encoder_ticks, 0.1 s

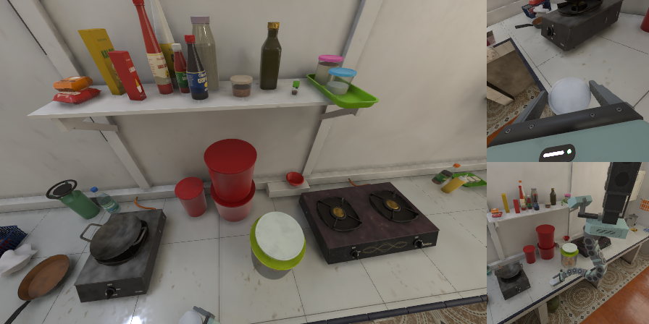R joints 19 -13 -6 31 -146 17 -60, 457 56 117, 75 24 -62, 30 -95 0, 97. Torso joints 389. Base. Camera 273 -64 1042, 47 -56 -68, -77 -64 0
2263,1904,1983,2401,391,2243,1362,97,389,0,0,2048

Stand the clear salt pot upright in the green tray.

2305,1889,2033,2410,471,2239,1369,89,389,0,0,2048
